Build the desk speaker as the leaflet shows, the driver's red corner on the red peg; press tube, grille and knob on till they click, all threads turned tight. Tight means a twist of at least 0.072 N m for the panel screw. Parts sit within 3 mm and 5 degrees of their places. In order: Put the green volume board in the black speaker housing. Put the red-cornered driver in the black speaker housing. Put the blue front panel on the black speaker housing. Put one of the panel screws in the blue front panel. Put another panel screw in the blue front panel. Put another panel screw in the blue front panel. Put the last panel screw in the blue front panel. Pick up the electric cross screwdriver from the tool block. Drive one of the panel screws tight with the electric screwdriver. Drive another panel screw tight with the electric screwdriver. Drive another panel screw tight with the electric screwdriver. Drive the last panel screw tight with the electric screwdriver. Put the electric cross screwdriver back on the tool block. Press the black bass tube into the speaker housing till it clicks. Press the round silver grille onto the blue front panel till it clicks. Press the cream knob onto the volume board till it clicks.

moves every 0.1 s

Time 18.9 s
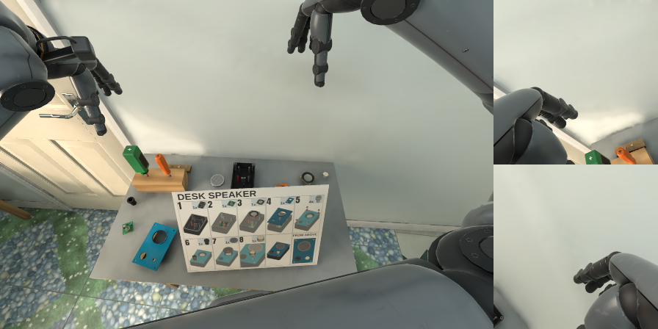C554 R528552348500600500481500598096t517487622i529606623m506607625r482607621e607552298 L431567336500600501519501402096t517513622i529394623m506393625r482393621e379569259 E489554

Lm500512501r501507501
Lm500543489r503532498
Li500501500m500558465r505560475
Lm500542456r504555450
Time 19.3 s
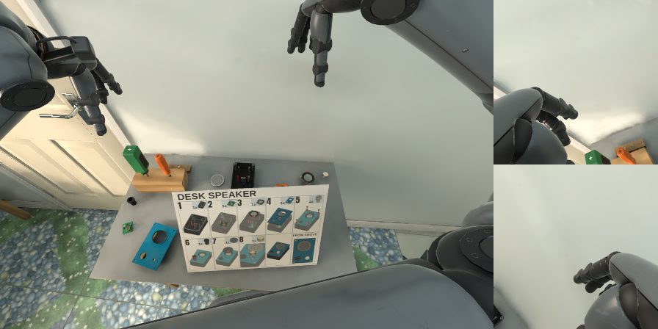C554 R528552348500600500481500598096t517487622i529606623m506607625r482607621e607552298 L431567336500600501519501402080t517513622i529395624m506438611r485431616e378569259 E489554

Lm500518468r502529455
hold
Lm500502493r500501493
Lr500500495
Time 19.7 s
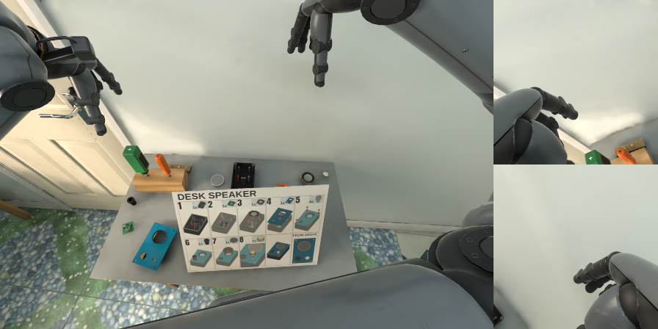C554 R528552348500600500481500598096t517487622i529606623m506607625r482607621e607552298 L431567336500600501519501402071t517513622i529395624m506456578r487461571e379569259 E489554

L498506499t500495501i499510501m500500497r500499496
L492520496t500490502i499515502
L487533493500503500500t500489501i499515501
L484540491500509500500t500488500i499513500
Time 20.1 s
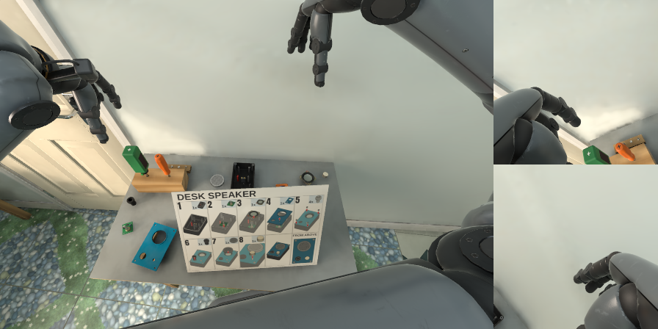C554 R528553348500600500481500598096t517487622i529606623m506607625r482607621e607552298 L427575334500600500517500401054t517504624i528409625m506456575r487460567e377572252 E489554

L484540491500514500500t500488500i499511500
L485538492500517500500t500488500i499511500
L486535493500518500500t500487500i499512500
L487535494500519500500t500489500i499512500
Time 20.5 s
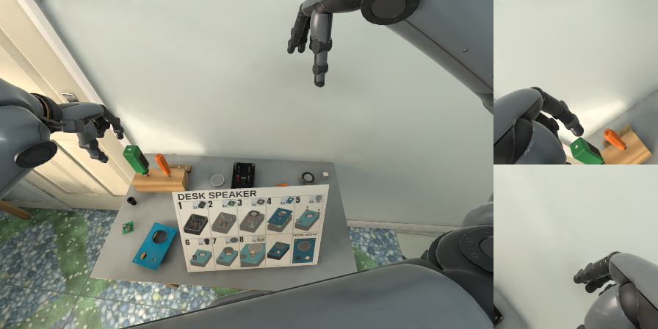C554 R528552348500600500481500598096t517487622i529606623m506607625r482607621e607552299 L421591331500600500493500400032t517488624i526424625m506456575r487460567e376579235 E489554

L488534494500519500500t500491500i499513500
L487534493500519499500t500492500i500506500
L486534492500519499500t500491500i500506500
L486535493500518500500t500490500
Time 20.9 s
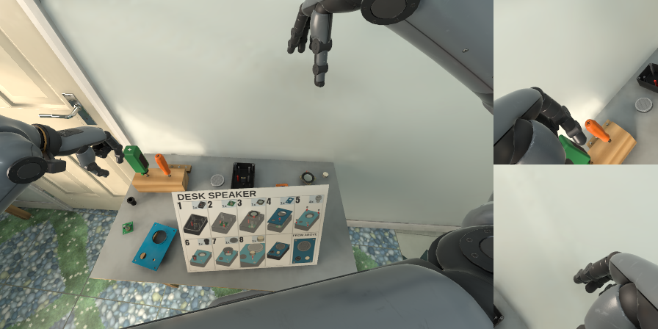C554 R528552348500600500481500598096t517487622i529606623m506607625r482607621e607552298 L415606328501600500465500406015t517477624i525436625m506456575r487460567e377582224 E489554

L487534494500518500500t500498500i500505499
L487534493500519500500t501487496i499516494m500500498r500500498
L487534493500519500500t500497500i500501500m500500499r500500499
L487534493500518500500t500494499i500504499
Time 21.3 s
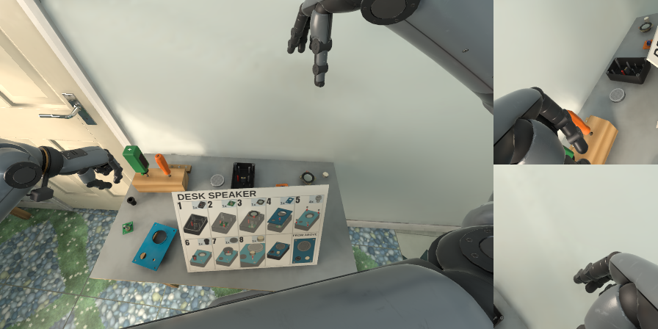C554 R528552348500600500481500598096t517487622i529606623m506607625r482607621e607552298 L410621326500600500441500419000t518467622i524447622m506456574r487460566e378583220 E489554

L487534493500518500500t501485495i499512494m500500497r500500498
L487534493500519500500t499502501i500496501m500500501r500500501
L487534494500519500500t499506502i501489503
L487534494500519500500
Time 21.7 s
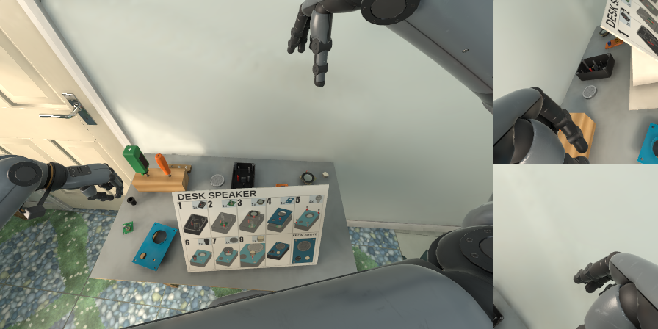C554 R528552348500600500481500598096t517487622i529606623m506607625r482607621e607552298 L404636323501600500421501438000t517466623i524443624m506456574r487460566e379585222 E489554

L487534493500519501500
L487534493501519501500i500499501
L487534493500518500500
L487534493500518500500
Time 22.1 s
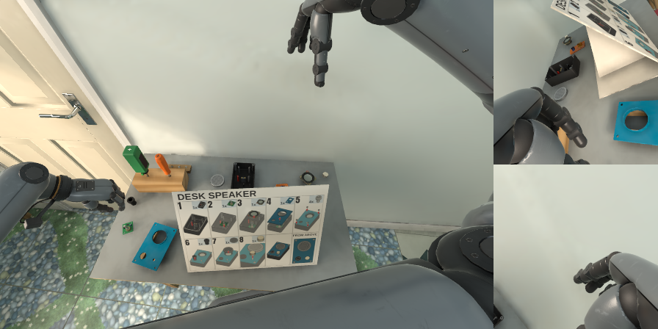C554 R528552348500600500481500598096t517487622i529606623m506607625r482607621e607552298 L398651320500600500407500462005t517469623i525438625m506456575r487460567e381589227 E489554

L487535494500517500500
L488537495500512500500
L490535495500506501500
L494529496
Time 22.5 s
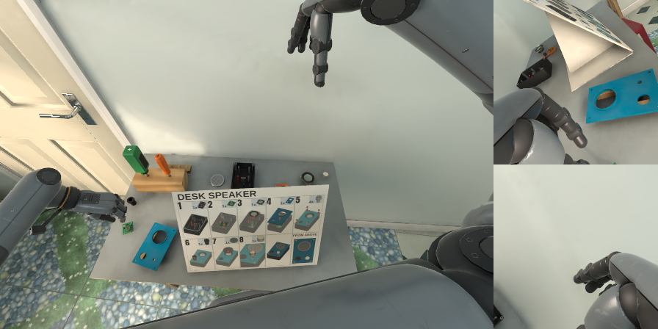C554 R528553348500600500481500598096t517487622i529606623m506607625r482607621e607552298 L393666318501600500402501480005t517469623i525439625m506456575r487460567e384593234 E489554

L498520498
L499509499
hold
hold
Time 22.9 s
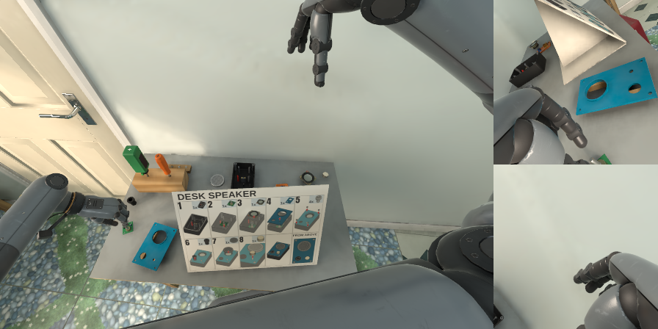C554 R528552348500600500481500598096t517487622i529606623m506607625r482607621e607552298 L392672317500600500402500480005t517469623i525439625m506456575r487460567e386595235 E489554

hold
Lt508499501i500501500m500507498r501506499
hold
Lm500506500r500505500
Lm500503503r500503501
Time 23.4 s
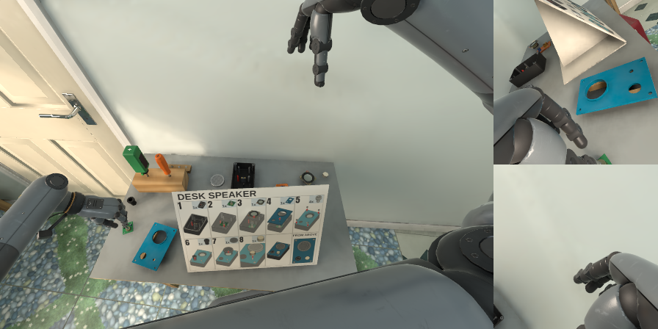C554 R528552348500600500481500598096t517487622i529606623m506607625r482607621e607552298 L392672317500600500402500480000t524468624i525439625m506463574r487466566e386595235 E489554

Lm500502503
hold
hold
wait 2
L500505502500501500500
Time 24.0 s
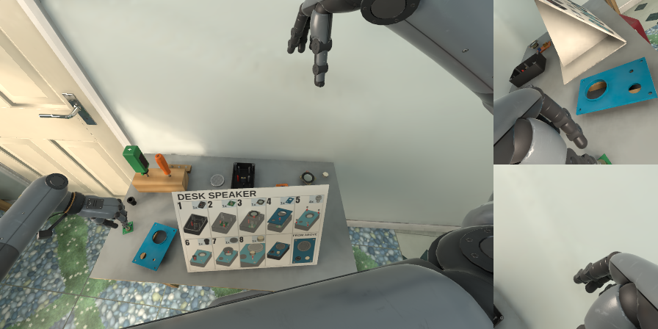C554 R528552348500600500481500598096t517487622i529606623m506607625r482607621e607552298 L392672317500600500402500480000t524468624i525440625m506465577r488467567e386595235 E489554

L500510504
L500513504
L499513503
L500512501
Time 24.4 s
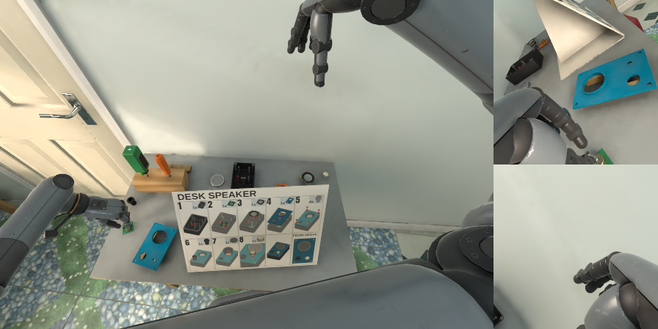C554 R528553348500600500481500598096t517487622i529606624m506607625r482607621e607552298 L392677319500600500402500481000t524468624i525440625m506465577r488467567e388597238 E489554

L500509500
L500505500
hold
L500500500
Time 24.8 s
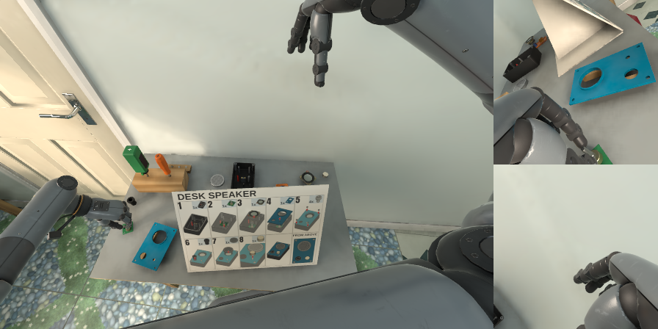C554 R528552348500600500481500598096t517487622i529606623m506607625r482607621e607552298 L392679319500600500402500481000t524468624i525440625m506465577r488467567e388597240 E489554

hold
Lt500494499i500503499
Lt501491498i500504499
Lt501491498i500504499
Lt501491497i500504499
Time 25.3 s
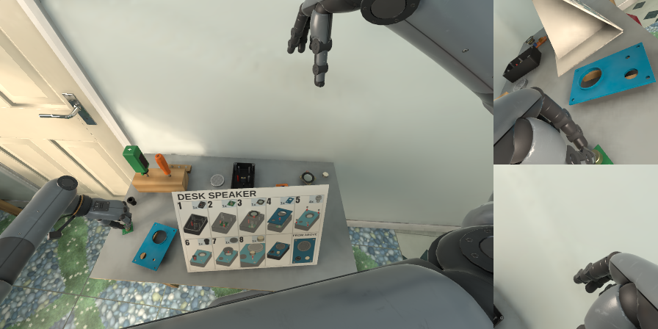C554 R528552348500600500481500598096t517487622i529606623m506607625r482607621e607552298 L392679319500600500402500481000t525461623i525442625m506465577r488467567e388597240 E489554

Lt501491497
Lt500491497
Li500505498
Lt499493497
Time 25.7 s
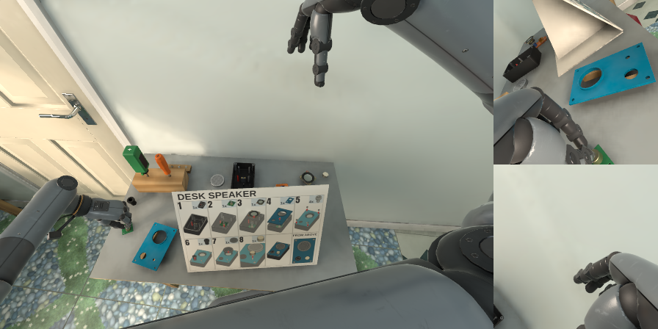C554 R528552348500600500481500598096t517487622i529606623m506607625r482607621e607552298 L392679319500600500402500481000t525459622i525441625m506465577r488467567e388597239 E489554

hold
Lt500494498i499507498
hold
hold
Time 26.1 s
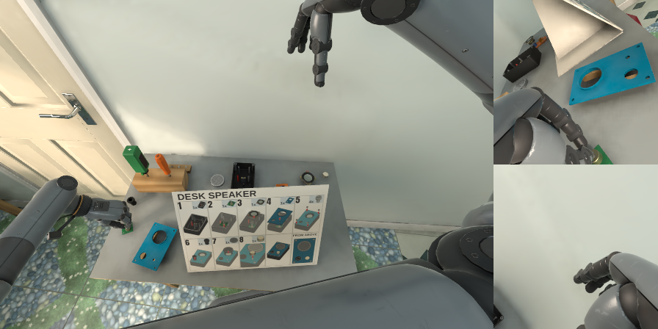C554 R528552348500600500481500598096t517487622i529606623m506607625r482607621e607552298 L392679319500600500402500481000t524459622i525441625m506465577r488467567e388597239 E489554

L501484500
L502467502
L506455507
L510451511
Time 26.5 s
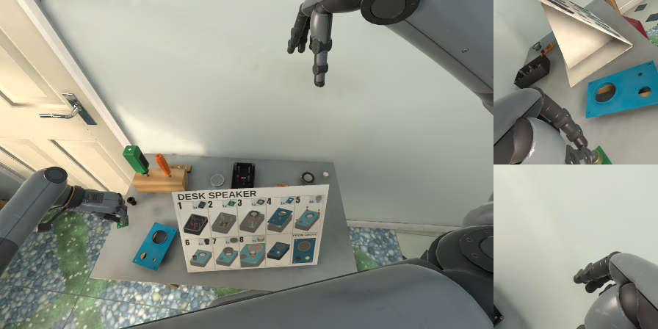C554 R528552348500600500481500598096t517487622i529606623m506607625r482607621e607552299 L394665321500600500402500481000t524459622i525441625m506465577r488467567e385594236 E489554

L515450516500502499500
L518451520500504499500
L520453522500504499500
L520453523500504500500
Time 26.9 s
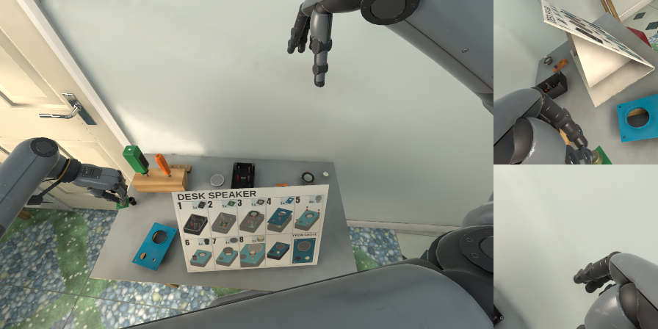C554 R528553348500600500481500598096t517487622i529606623m506607625r482607621e607552298 L402644329500600500401500486000t524459622i525441625m506465577r488467567e382589240 E489554

L520453523500505500500
L521454522500505499500
L524456522500504499500
L528459522500504499500e503488528
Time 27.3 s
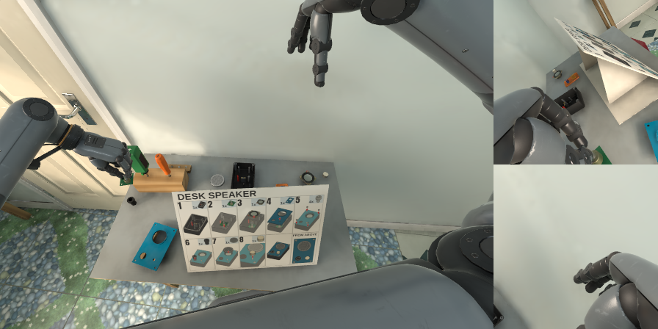C554 R528552348500600500481500598096t517487622i529606623m506607625r482607621e607552298 L412624338501600501400501492000t524459622i525441625m506465577r488467567e383585251 E489554

L537467520500504499500
L545477517500504499500
L551488513500505500500
L554494511500505500500
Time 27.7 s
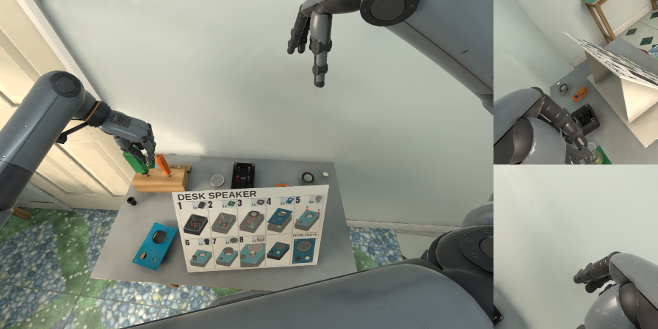C554 R528553348500600500481500598096t517487622i529606623m506607625r482607621e607552298 L432616345501600500400501499000t524459622i525441625m506465577r488467567e387584262 E489554

L555498510500504499500
L555499509500504499500
L554500509501504499500
L555500509501504499500
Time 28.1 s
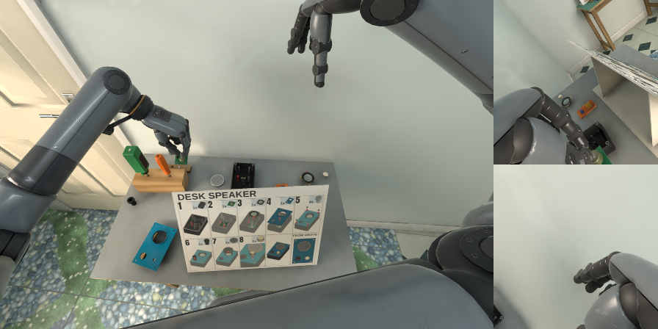C554 R528553348500600500481500598096t517487622i529606623m506607625r482607621e607552298 L455616349502600500400502505000t524459622i525441625m506465577r488467567e396586273 E489554

L555500509500505500500
L554499510500505500500
L555499510501504499500
L555501509501504499500
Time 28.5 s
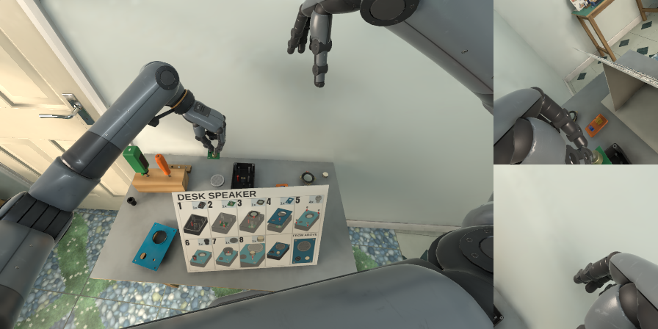C554 R528553348500600500481500598096t517487622i529606623m506607625r482607621e607552298 L479616353502600499401502512000t524459622i525441625m506465577r488467567e409586283 E489554

L553505508500504499500
L550511508501504500500
L540526506501504500500
L528541505501504499500
